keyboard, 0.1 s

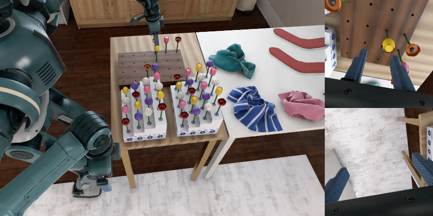R -129 627 223, 0 100 0, -12 0 99, 110. L -4 737 884, 14 99 1, -12 1 99, 41. Base. Camera 945, 3 83 56, 100 -3 0

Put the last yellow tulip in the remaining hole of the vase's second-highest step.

L> d1 f7 w4
